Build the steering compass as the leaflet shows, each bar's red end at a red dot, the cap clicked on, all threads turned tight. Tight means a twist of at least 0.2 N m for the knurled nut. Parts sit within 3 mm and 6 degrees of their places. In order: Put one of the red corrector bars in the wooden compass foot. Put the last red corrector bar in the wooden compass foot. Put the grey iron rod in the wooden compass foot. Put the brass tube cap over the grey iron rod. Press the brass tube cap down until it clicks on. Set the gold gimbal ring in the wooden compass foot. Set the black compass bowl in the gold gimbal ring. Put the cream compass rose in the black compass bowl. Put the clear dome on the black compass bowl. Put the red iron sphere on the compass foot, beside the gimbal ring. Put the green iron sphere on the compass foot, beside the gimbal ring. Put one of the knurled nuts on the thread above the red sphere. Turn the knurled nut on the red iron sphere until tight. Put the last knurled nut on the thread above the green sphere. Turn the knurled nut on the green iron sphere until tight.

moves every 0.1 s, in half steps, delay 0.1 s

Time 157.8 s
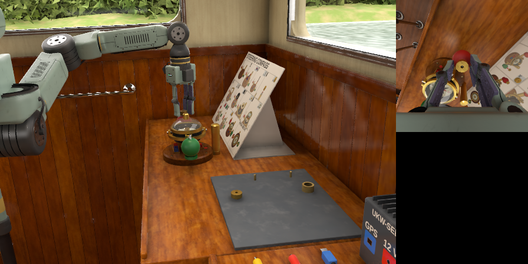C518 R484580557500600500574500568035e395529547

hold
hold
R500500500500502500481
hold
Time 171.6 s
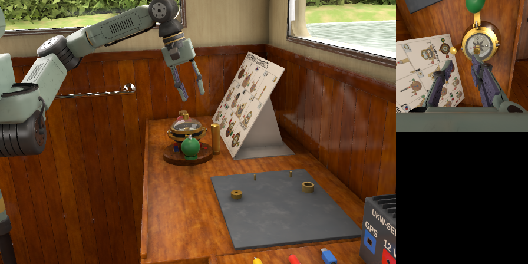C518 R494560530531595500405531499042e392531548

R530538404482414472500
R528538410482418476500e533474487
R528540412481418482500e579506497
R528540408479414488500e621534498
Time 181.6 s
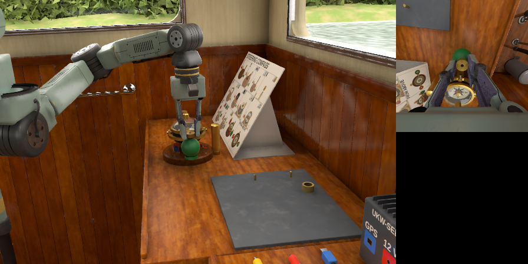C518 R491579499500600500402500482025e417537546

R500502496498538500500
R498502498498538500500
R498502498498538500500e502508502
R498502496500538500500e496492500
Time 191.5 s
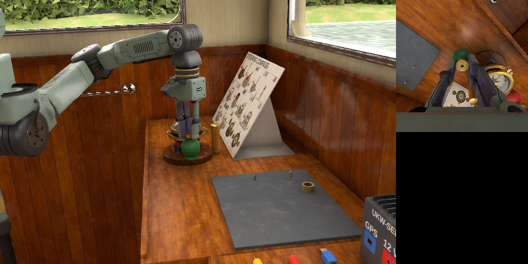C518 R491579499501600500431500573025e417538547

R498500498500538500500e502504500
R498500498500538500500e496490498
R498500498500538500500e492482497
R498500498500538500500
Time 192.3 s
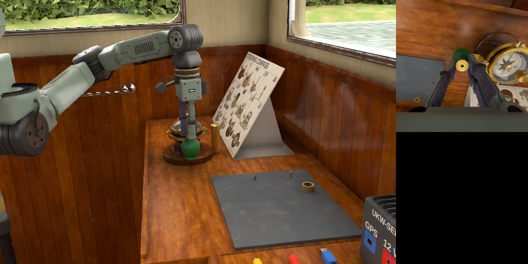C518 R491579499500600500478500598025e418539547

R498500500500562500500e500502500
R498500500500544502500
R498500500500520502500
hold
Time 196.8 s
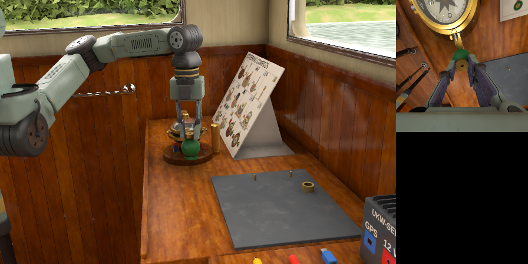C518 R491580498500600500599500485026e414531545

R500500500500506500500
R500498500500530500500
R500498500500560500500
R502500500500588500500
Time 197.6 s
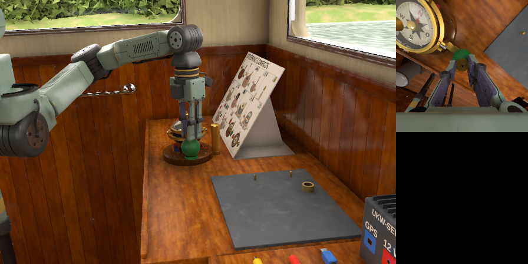C518 R491580499500600500562500421025e417538547

R502500498500612500500e500496498
R502500498500610498500e502504500
R502500498500614498500e500500500
R502500498500612500500
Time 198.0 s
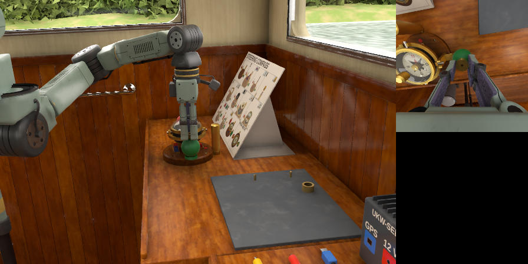C518 R491580499500600500486500401025e417539547

R502500498500612500500e500496498
R502500496500612500500e500500500
R500500496500608500500e496488498
R500500496500582500500e496492500
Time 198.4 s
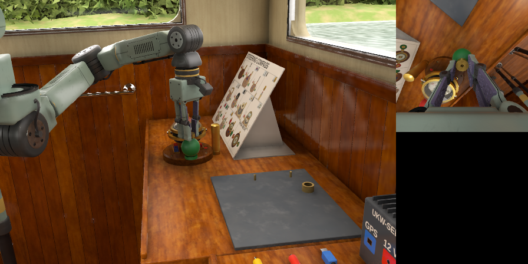C518 R491580499500600500426500433025e417539547

R500500496498556500500
R500500496498540500500
R500500496498538500500
R500498496500538500500
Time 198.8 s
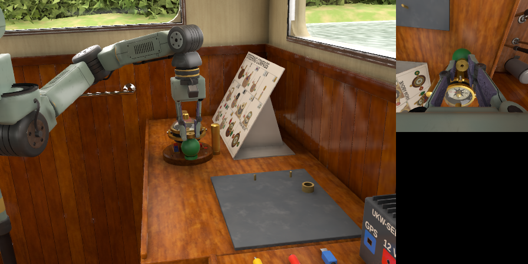C518 R491580499500600500401500483025e417539547

R500500496500542500500e496490498
R498500496498566500500e494488497
R498500496498594500500e498498500
R498500496498610500500e500500500
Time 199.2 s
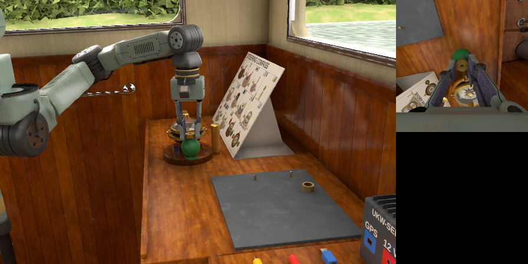C518 R491580499500600501400500509025e417538547

R498500496500614500500e500500500
R498500496500612500500e498496500
R498500498500610500500e502506502
R498500498500600502500e500500500
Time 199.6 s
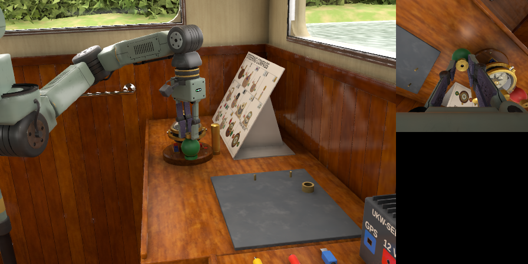C518 R491580499500600501434500575025e417539547

R498500498500582502500e498492498
R498498498500548500500
R498498498500520500500
hold
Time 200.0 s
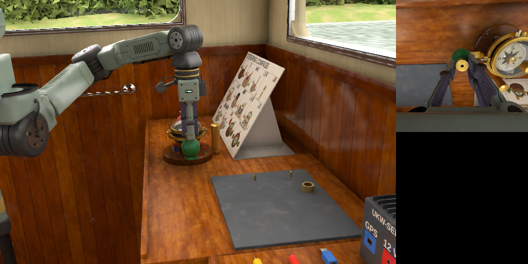C518 R491580499501600500494500600025e417538547

hold
R498498500500498502510
hold
hold
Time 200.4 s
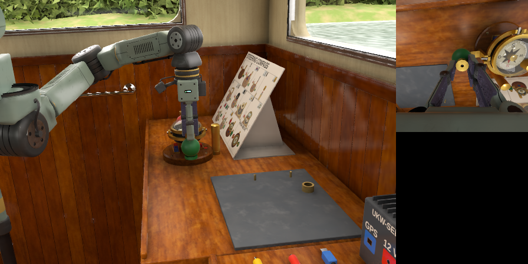C518 R491580499501600500496500600025e417538547

R500500500500500500500
R500502500500496500500
R500502500500468500500
R500500500500436500500
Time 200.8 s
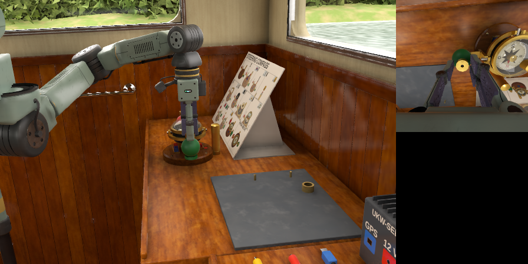C518 R491580499500600500495500600035e417538547

R500498500500408500500e485462491
R500500500500392500500
R500500500500386500500e487472493
R500500500500384500500e492486497
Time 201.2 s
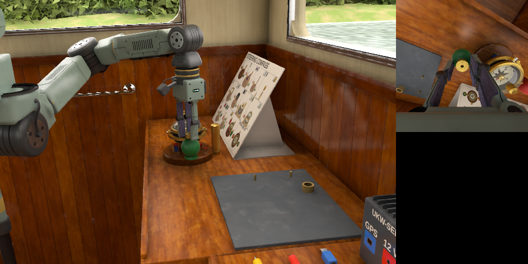C518 R491580499500600500441500581035e415531545

R500500500500382498500e500504502
R500500500500382500500e498498500
R500500500498382500500e500506502
R500500500500382500500e498494498
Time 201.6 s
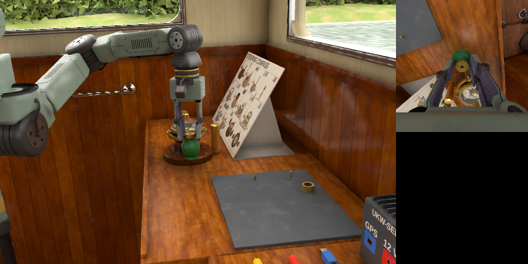C518 R491580498500600500402500521035e414530544

R500500500500382500500e500502502
R500500500500384500500e500500500
R500500500500384500500e502508502
R500500500500382500500e498498500
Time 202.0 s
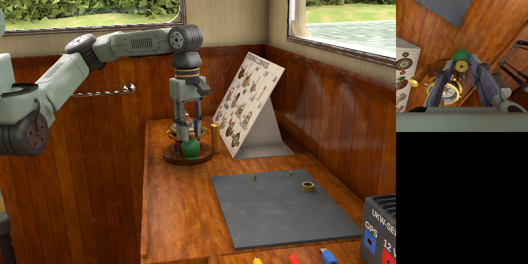C518 R491580498500600500424500435035e414530544

R500498500500382500500e500500500
R500500500500384500500e498494498
R500500500500382500500e500500500
R500500500500382500500e502506502
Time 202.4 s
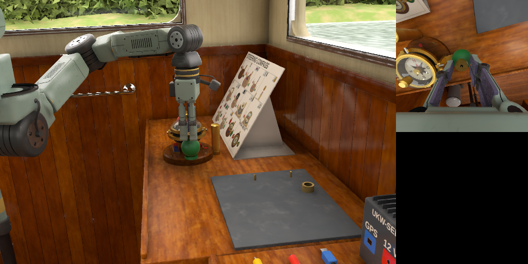C518 R491580498500600500497500400035e414530544

R500500500500382500500e500504502
R500500500500384500500e502502500
R500500500500384500500e498494498
R500500500500386500500e500498500
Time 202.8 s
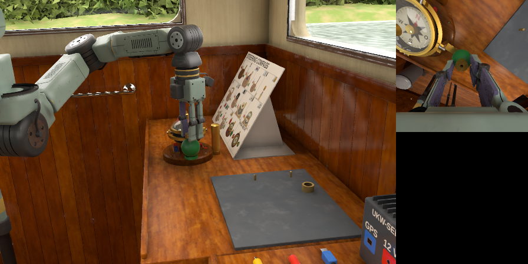C518 R491580499500600500565500424035e414530544

R500500500500396500500e500500500
R500500500500418500500
R500500500500450500500
hold
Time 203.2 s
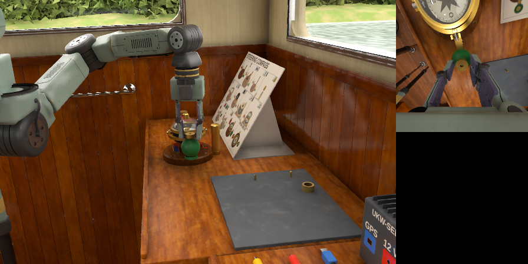C518 R491580498500600500600500495035e414529544

hold
hold
R500500500500500500480
hold
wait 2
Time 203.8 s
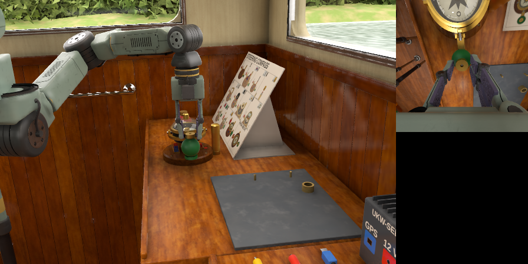C518 R491579499500600500600500505035e413528544

hold
hold
hold
hold
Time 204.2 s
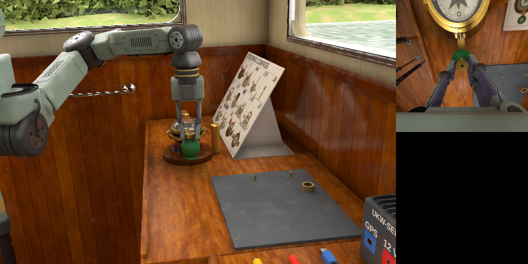C518 R491579499500600500600500504025e413528544

R500500500500516500500
R500500500500546500500
R500500500500576500500
R500500500500596500500e517544513
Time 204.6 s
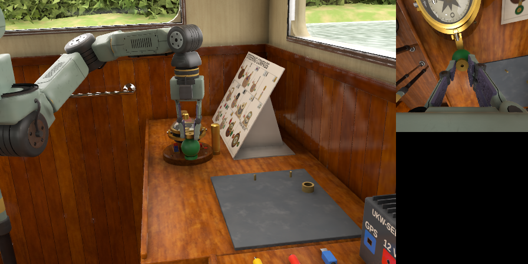C518 R491579499500600500599500484025e414530544

R500500500500608500500
R502502500500612500500
R502502498500614500500e506514503
R502500498500610500500
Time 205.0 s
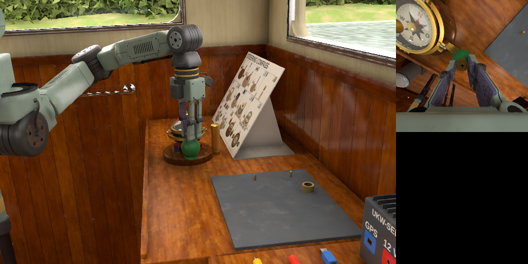C518 R491579499500600500560500420025e417538547

R502500498500610500500e500496498
R500500498500610500500e500500500
R500502498500612500500e496488498
R500502498500614500500e500500500
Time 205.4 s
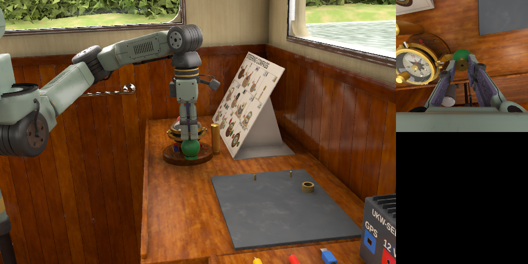C518 R491580499500600500486500401025e417539547

R500502498500612500500e500500500
R500500498500614500500e500500500
R500500498500612500500e504506500
R500500496500610500500e502498498
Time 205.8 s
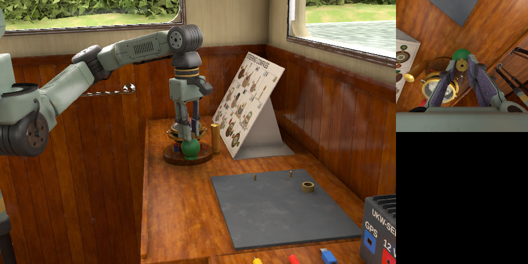C518 R491580499500600500425500433025e417538547

R500500496500612500500e500500500
R500500496500614500500e496488498
R500500498500614500500
R498500498500612500500e498496500
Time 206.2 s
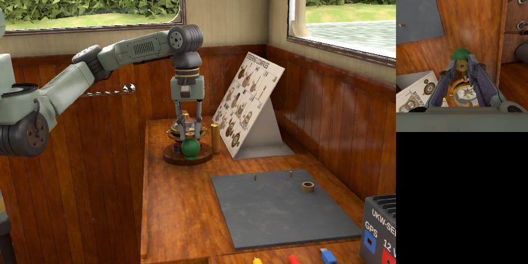C518 R491580499500600500401500516025e417538547

R498500498500612500500e500500500
R498502498500612500500e498498500
R498502498500606500500e498498500
R498500498500592500500
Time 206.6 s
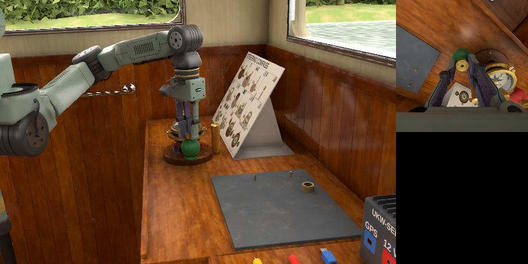C518 R491580499501600500434500575025e417539547

R498500498500566500500
R498500498500530502500
hold
R500500500500502500500
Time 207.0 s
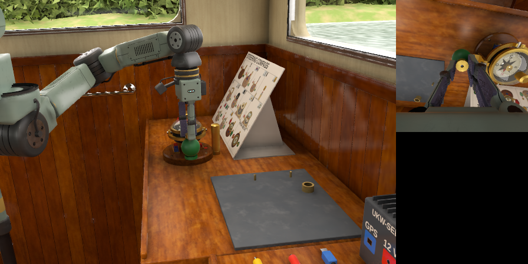C518 R491580499500600500475500597025e418540547

hold
hold
R500500498500502500510
hold
hold
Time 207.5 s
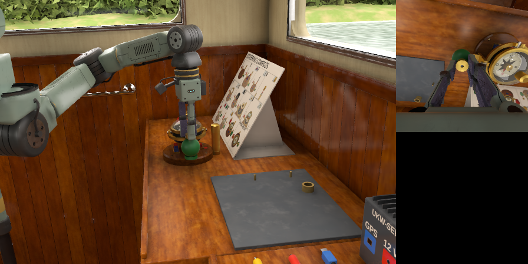C518 R491580499500600500476500597025e418540547

hold
hold
hold
R500492502500500500535
R498480500
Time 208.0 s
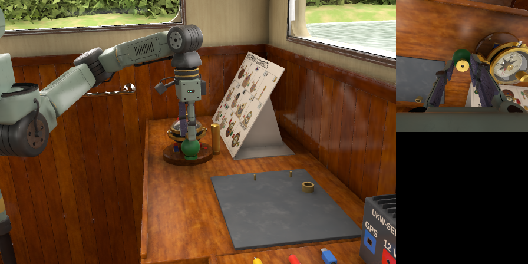C518 R491580498500600500476500597035e418540547

R492454497500500498500
R482432494503500492500
R453430486506500480500
R424442475509500471500
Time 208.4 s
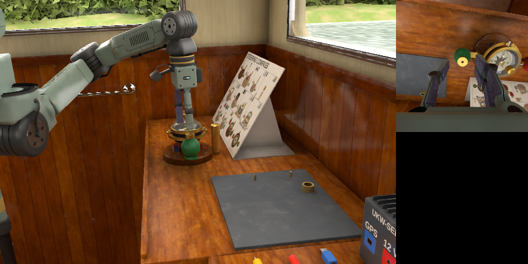C518 R488569498504600501476500597060e416536546

R408454472511498465500e400482516
R404462470511500463500e399490511
R414472473511500467500
R428478478508500473500
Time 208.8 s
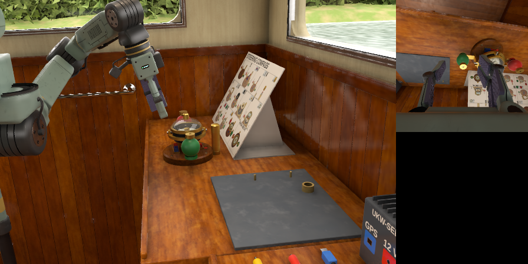C518 R470560491529595510476497597070e398532549

R453486484506500482500
R475492492501500492500
R490498495500500498500
hold
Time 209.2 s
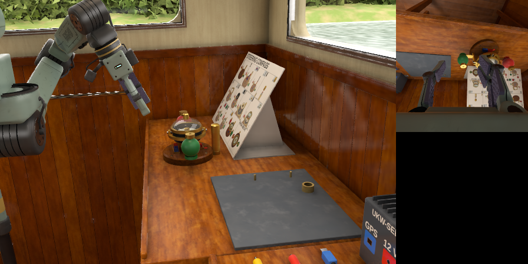C518 R461557489540591513475497597070e388533549

hold
hold
hold
hold
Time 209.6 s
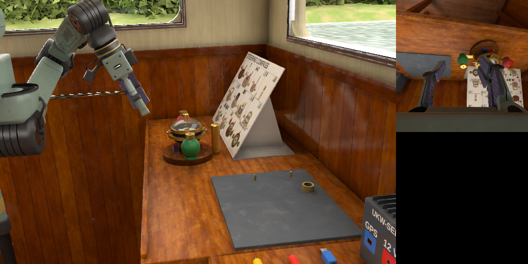C518 R461557488540591514475496597070e388533549

hold
hold
hold
hold
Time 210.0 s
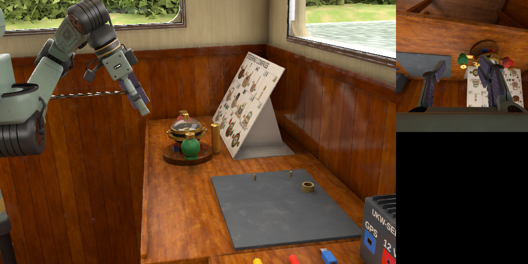C518 R461557488540591514475496597070e388533549

done
